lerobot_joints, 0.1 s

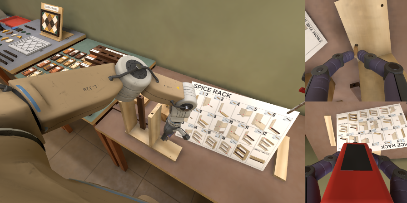R joints 142 7 -122 80 -70 41 76, 463 -151 506, 24 1 -97, 10 99 4, 34, tips 0 -27 145, 0 24 146. L joints 76 -2 -122 51 -62 3 133, 426 160 63, 0 12 -99, -96 28 3, 3, tips 0 10 146, 0 -10 147. Torso joints 625. Base. Camera 86 40 713, 57 35 -74, 52 -86 0
{"right_j1.pos": 141.6, "right_j2.pos": 6.8, "right_j3.pos": -122.2, "right_j4.pos": 79.9, "right_j5.pos": -69.6, "right_j6.pos": 41.2, "right_j7.pos": 76.1, "right_grip.pos": 27, "right_thumb_x.pos": 0.0, "right_thumb_y.pos": -27.0, "right_thumb_z.pos": 144.7, "right_index_x.pos": 0.0, "right_index_y.pos": 24.0, "right_index_z.pos": 145.7, "left_j1.pos": 76.0, "left_j2.pos": -2.4, "left_j3.pos": -122.0, "left_j4.pos": 51.4, "left_j5.pos": -62.3, "left_j6.pos": 3.5, "left_j7.pos": 133.2, "left_grip.pos": 2, "left_thumb_x.pos": 0.0, "left_thumb_y.pos": 9.5, "left_thumb_z.pos": 146.0, "left_index_x.pos": 0.0, "left_index_y.pos": -10.1, "left_index_z.pos": 146.7, "t1.pos": 625.3, "forward.pos": 0.0, "left.pos": 0.0, "turn_left.pos": 0.0}

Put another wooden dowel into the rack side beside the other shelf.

{"right_j1.pos": 141.7, "right_j2.pos": 6.7, "right_j3.pos": -122.2, "right_j4.pos": 79.8, "right_j5.pos": -69.7, "right_j6.pos": 41.3, "right_j7.pos": 75.9, "right_grip.pos": 15, "right_thumb_x.pos": 0.0, "right_thumb_y.pos": 12.1, "right_thumb_z.pos": 125.6, "right_index_x.pos": 0.0, "right_index_y.pos": -27.9, "right_index_z.pos": 109.8, "left_j1.pos": 75.8, "left_j2.pos": -2.6, "left_j3.pos": -122.3, "left_j4.pos": 50.6, "left_j5.pos": -62.1, "left_j6.pos": 3.3, "left_j7.pos": 132.9, "left_grip.pos": 0, "left_thumb_x.pos": 0.0, "left_thumb_y.pos": 3.3, "left_thumb_z.pos": 143.1, "left_index_x.pos": 0.0, "left_index_y.pos": 0.4, "left_index_z.pos": 142.2, "t1.pos": 625.3, "forward.pos": -0.1, "left.pos": 0.0, "turn_left.pos": 0.0}
